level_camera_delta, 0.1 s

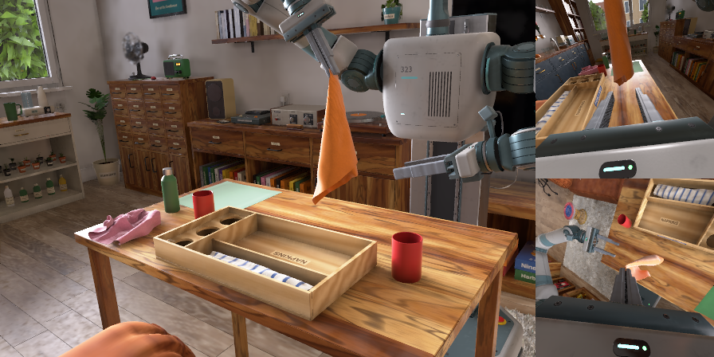R 152 64 1106, 38 87 -31, -79 48 39, 2. L 296 287 984, -74 28 61, 64 0 77, 50. Base. Camera 460, -2 28 96, 100 6 0

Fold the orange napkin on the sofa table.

R501500499511520497498 L497499502501500501500 B500500500
